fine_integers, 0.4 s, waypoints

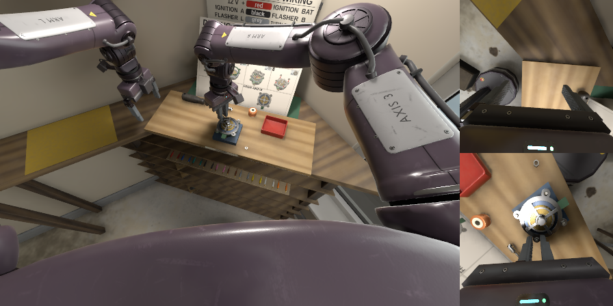R 592 -19 76, 1 0 -100, -61 79 -1, 15. L 625 248 113, 0 0 -100, 92 -39 0, 110. Base. Camera 125 -5 591, 50 -5 -86, -9 -100 0
59170,-1916,7586,-10098,29686,-55,1509,62512,24813,11324,-26191,-17319,-20,11000,0,0,0

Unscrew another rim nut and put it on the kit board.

59170,-1916,7586,-9916,29800,-30,9,62497,24792,11299,-26192,-17322,-18,11000,10,27,-2
